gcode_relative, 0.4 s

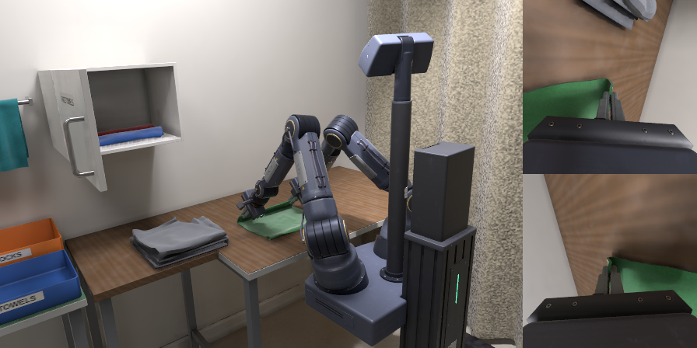R 602 -128 39, 72 0 -70, -70 1 -72, 3. L 606 122 44, 73 -1 -68, 68 -1 73, 3. Base. Camera -684 951 665, 78 -56 -28, -59 -80 -6

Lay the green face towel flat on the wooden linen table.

T1 G91 G1 X1.4 Y0.9 Z-11.3 A-0.1 B-4.0 C-0.1 S0.5
T2 G91 G1 X0.7 Y-0.3 Z-13.8 A-0.1 B-3.6 C0.2 S0.3
